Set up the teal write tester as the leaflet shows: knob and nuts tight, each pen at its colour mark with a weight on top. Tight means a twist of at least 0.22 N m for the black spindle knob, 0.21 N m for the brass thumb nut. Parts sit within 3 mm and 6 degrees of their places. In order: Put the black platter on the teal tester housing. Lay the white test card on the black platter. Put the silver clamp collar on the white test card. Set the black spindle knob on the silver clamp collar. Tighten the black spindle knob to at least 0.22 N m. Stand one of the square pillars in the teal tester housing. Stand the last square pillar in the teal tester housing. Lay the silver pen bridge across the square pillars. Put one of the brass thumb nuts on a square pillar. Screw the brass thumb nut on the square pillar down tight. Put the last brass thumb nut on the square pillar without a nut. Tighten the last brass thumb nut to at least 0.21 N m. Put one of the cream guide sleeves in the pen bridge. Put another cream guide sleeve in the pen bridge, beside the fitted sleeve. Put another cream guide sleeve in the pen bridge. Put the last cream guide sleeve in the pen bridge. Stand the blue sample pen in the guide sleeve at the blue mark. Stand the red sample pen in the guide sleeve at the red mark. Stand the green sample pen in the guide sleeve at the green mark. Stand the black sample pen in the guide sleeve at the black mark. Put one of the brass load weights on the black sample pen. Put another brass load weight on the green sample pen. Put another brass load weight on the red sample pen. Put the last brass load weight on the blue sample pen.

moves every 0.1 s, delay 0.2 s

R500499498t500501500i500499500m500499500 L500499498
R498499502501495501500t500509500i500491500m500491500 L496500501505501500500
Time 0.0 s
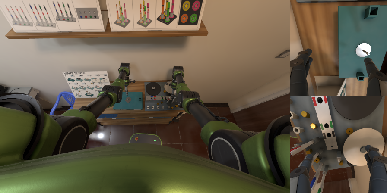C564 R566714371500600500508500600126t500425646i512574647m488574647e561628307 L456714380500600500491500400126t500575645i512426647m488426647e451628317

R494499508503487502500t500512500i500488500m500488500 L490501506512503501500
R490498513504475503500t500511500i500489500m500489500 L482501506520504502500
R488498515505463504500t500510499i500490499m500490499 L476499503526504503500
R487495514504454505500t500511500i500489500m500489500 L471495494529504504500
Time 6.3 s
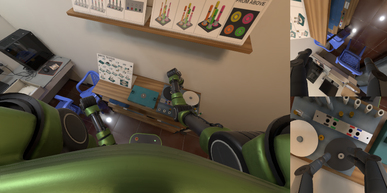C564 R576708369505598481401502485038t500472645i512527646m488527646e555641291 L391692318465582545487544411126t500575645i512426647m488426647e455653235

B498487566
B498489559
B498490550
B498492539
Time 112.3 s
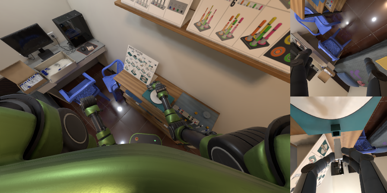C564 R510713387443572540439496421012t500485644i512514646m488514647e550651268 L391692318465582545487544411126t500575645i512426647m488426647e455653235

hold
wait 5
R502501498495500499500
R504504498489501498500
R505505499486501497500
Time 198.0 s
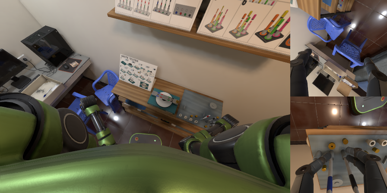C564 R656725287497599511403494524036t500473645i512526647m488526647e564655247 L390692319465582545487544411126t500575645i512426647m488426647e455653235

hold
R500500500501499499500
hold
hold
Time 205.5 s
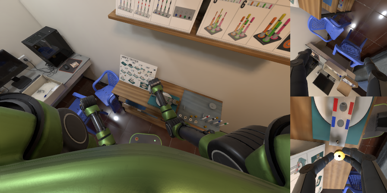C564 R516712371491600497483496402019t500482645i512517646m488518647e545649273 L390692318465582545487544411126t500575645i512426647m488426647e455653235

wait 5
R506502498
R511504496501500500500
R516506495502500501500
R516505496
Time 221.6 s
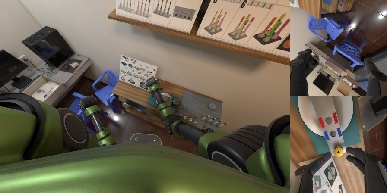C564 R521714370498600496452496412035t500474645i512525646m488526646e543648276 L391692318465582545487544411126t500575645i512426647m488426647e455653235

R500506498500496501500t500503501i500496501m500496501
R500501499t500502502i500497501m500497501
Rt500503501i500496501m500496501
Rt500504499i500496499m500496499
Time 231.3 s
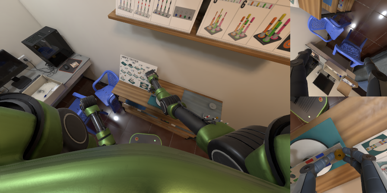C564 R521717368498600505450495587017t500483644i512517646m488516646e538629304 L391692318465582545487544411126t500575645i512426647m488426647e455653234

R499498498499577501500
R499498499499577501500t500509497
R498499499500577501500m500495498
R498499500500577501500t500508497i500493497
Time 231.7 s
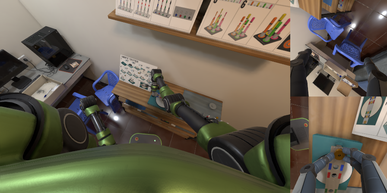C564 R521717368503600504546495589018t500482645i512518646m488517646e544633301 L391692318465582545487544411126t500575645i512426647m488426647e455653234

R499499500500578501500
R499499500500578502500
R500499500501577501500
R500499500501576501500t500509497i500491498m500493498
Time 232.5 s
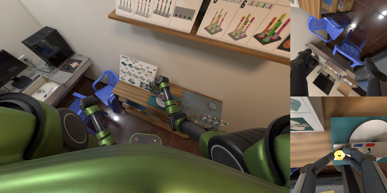C564 R521717369504600496584495446018t500482645i512518646m488517646e549648276 L391692318465582545487544411126t500575645i512426647m488426647e455653235

R501499499502530500500t500501500i500499500m500499500
R501499499501515500500t500499500i500501500m500501500
Rt500498500i500503500m500503500
R500500499t500497500i500504500m500504500
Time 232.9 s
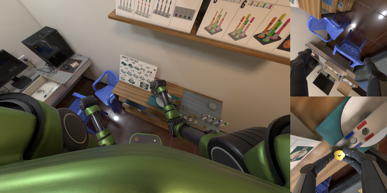C564 R521717370501600496545496411019t500481645i512518647m488517646e548650272 L391692318465582545487544411126t500575645i512426647m488426647e455653235

Rt500494500i500507500m500507500
Rt500492500i500508500m500508500
Ri500506500
Ri500503500
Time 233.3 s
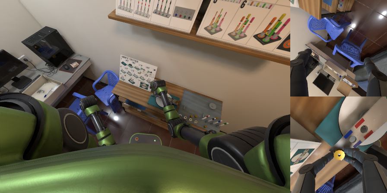C564 R521717370501600497543496410029t500477645i512523647m488522646e548650272 L391692318465582545487544411126t500575645i512426647m488426647e455653235

hold
R501494499500495500500
R500488499500487500500
R500486500500472500500
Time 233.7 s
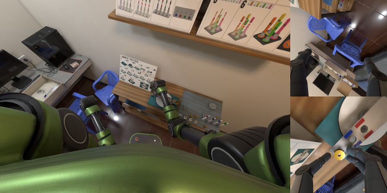C564 R521717369501600496544496410038t500472645i512528647m488527646e548650272 L391692318465582545487544411126t500575645i512426647m488426647e455653235

R499487500500458500500
R499491501500445500500
R499495502500436500500
R499498503500430501500
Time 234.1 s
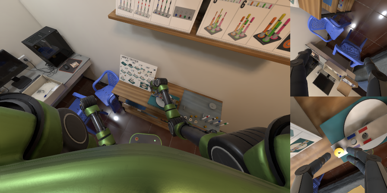C564 R521713370504600497582495443039t500472645i512528647m488527646e549649275 L391692318465582545487544411126t500575645i512426647m488426647e455653235

R499498504500428501500
R498498503500427501500
R498498503499427501500
R499498502499427501500
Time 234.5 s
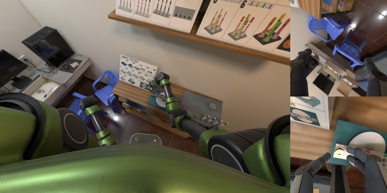C564 R521713371505600501599495511039t500472645i512528647m488527646e548643288 L391692318465582545487544411126t500575645i512426647m488426647e455653235

R500498501499428500500
R500498500499428500500
R500498500499428500500
R500498499499427500500
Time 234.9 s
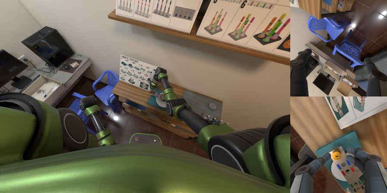C564 R520713372503600504558495581039t500472645i512528647m488527646e544633302 L391692318465582545487544411126t500575645i512426647m488426647e455653235

R500498498499427499500
R501499497499427499500
R502499497500427499500
R502499497500427499500
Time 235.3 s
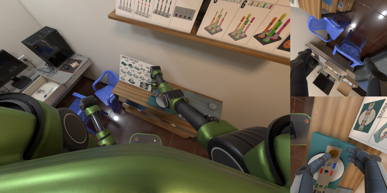C564 R520713372499600505478495597039t500472645i512528647m488527646e538625308 L391692318465582545487544411126t500575645i512426647m488426647e455653234

R503499496500427499500
R502499496500427498500
R503499495501427498500
R503499495501427499500
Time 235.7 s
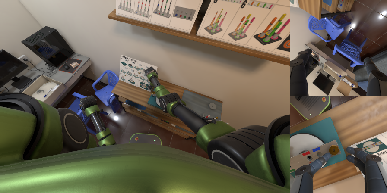C564 R521713372495600502413495549039t500472645i512528647m488527646e535632301 L391692318465582545487544411126t500575645i512426647m488426647e455653235

R503499495501427499500
R503499495501428499500
R502499496501428500500
R502502496502432500500
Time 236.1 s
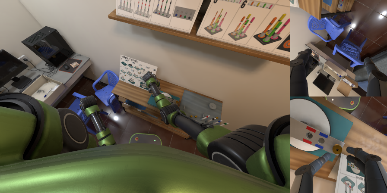C564 R521713371496600498406495467039t500472645i512528647m488527646e538642286 L391692318465582545487544411126t500575645i512426647m488426647e455653235

R502506497502439500500t500502500i500497500m500498500
R502510497502454500500i500498499m500499500
R501513498502470500500t500509498i500493498m500494499
R500511499t500505500i500495500m500496500
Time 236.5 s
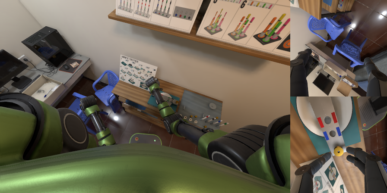C564 R521715370498600496454496411035t500473645i512526646m488526646e543648276 L391692318465582545487544411126t500575645i512426647m488426647e455653235

Rt500511501i500489501m500489501
R501502499t500509501i500490501m500490501
Rt500509500i500490500m500489500
Rt500506497i500494497m500497498
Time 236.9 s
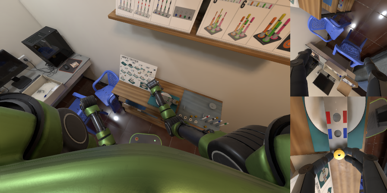C564 R521717370499600497462496408020t500482646i512519647m488518647e544649274 L391692318465582545487544411126t500575645i512426647m488426647e455653235

Rt500516492i500487494m500491495
Rt500522488i500482492m500487493
Rt500518491i500486494m500490495
R501499499500506500500t500516493i500485494m500490496
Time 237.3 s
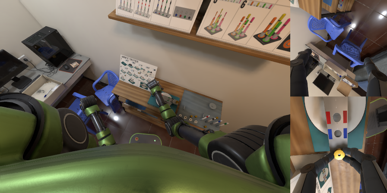C564 R521717370498600497462496408017t500484645i512518647m488516646e544649274 L391692318465582545487544411126t500575645i512426647m488426647e455653235

R501498499500519500500
R501498499500537500500
R502498499500555500500
R502498498500567500500
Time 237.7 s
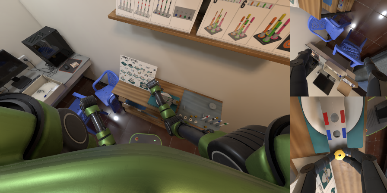C564 R522717370497600497446496416017t500484644i512519646m488516646e543648276 L391692318465582545487544411126t500575645i512426647m488426647e455653235

R502498498500574500500t500518492i500482493m500488495
R501498498500576499500t500520490i500480492m500486494
R501498497500577499500t500522489i500478491m500484494
R501497497499577499500
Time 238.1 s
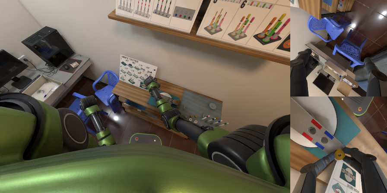C564 R522718369495600500402495481017t500484644i512519646m488516645e538642287 L391692318465582545487544411126t500575645i512426647m488426647e455653235

R500497497499578499500
R500497497499578500500
R499497497499578500500
R499497497499577501500
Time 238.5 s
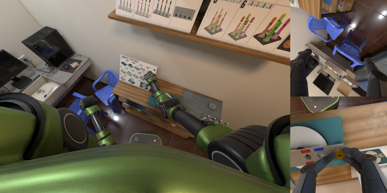C564 R522718369497600504424495564016t500484644i512518646m488516646e536633300 L391692318465582545487544411126t500575645i512426647m488426647e455653235

R498497497498577501500
R498497498499577501500
R498497499499578501500
R497498499499578501500t500518492i500482492m500488495
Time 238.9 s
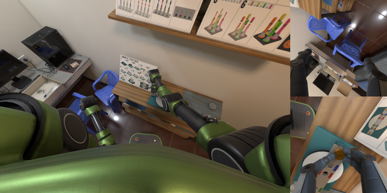C564 R521717368501600505502495600016t500484644i512518646m488516646e540630304 L391692318465582545487544411126t500575645i512426647m488426647e455653234

R497498500500578502500t500515494i500484494m500490497
R498497500500577502500
R498497500500577501500m500490496
R499498500500577501500
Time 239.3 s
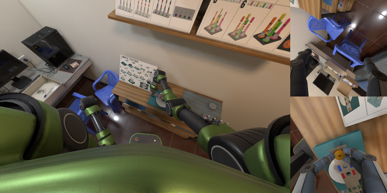C564 R521717369504600503579495561017t500484644i512519646m488517646e546638296 L390692318465582545487544411126t500575645i512426647m488426647e455653235

R499498500500577501500
R500498500501574501500
R501499500501564501500t500516493i500483493m500488496
R501499500502550501500t500510496i500489496m500493498
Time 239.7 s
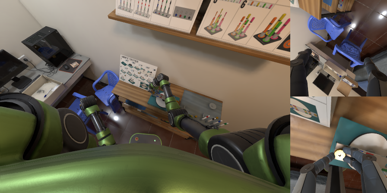C564 R521717369505600497595495468017t500483644i512519646m488517646e549646282 L391692318465582545487544411126t500575645i512426647m488426647e455653235

R502499500502531501500t500502499i500498499m500501500
R502499501501516500500t500499500i500501500m500505501
Rt500498500i500502500m500505501
Rt500497500i500503500m500505501
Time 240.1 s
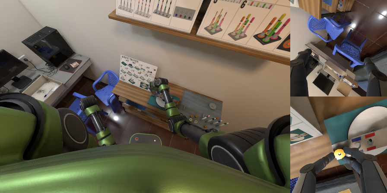C564 R521717370502600497578496438019t500482645i512520647m488516646e549649276 L391692318465582545487544411126t500575645i512426647m488426647e455653235

Rt500494500i500506500m500507500
Rt500491500i500506500m500510500
Rt500493501m500508500
Rm500504501
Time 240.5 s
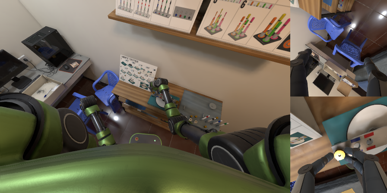C564 R521717370503600497577496436031t500476645i512525647m488524646e549649276 L391692318465582545487544411126t500575645i512426647m488426647e455653235

hold
Rt500499500
R500494500500494500500
R499488503500487500500
R498485506500472501500
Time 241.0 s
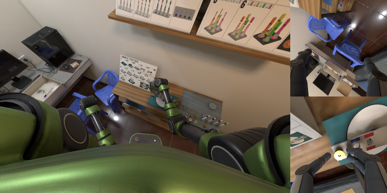C564 R521717370503600497579496439039t500472645i512527647m488528647e549649276 L391692318465582545487544411126t500575645i512426647m488426647e455653235

R498487508500457500500
R499491507500443500500
R499495503500434501500
R500500497500434501500
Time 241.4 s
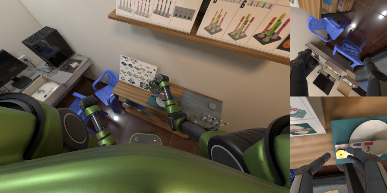C564 R520713372505600499597495475039t500472645i512527647m488528647e549645284 L391692318465582545487544411126t500575645i512426647m488426647e455653235

R501505492500438501500t500502500i500497500m500497500
R502509489499453501500t500504499i500497499m500496499
R502512489499469501500t500501500i500498500m500498500
R502510492t500508500i500491500m500491500
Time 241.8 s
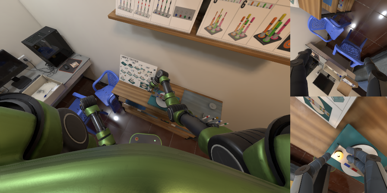C564 R521715370504600502587496548034t500474645i512525646m488525647e547639293 L391692318465582545487544411126t500575645i512426647m488426647e455653234

Rt500511500i500489500m500488500
Rt500511500i500488500m500487500
Rt500504500i500498499m500497499
Rt500510496i500492497m500492497
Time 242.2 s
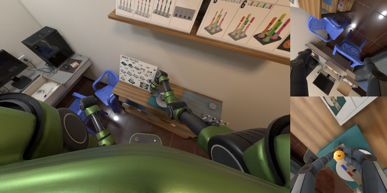C564 R521717369503600502583496556019t500481646i512517647m488517648e547638295 L391692318465582545487544411126t500575645i512426647m488426647e455653235

Rt500519490i500485493m500485493
Rt500524487i500480491m500480491
hold
Rt500523489i500480492m500479491
hold
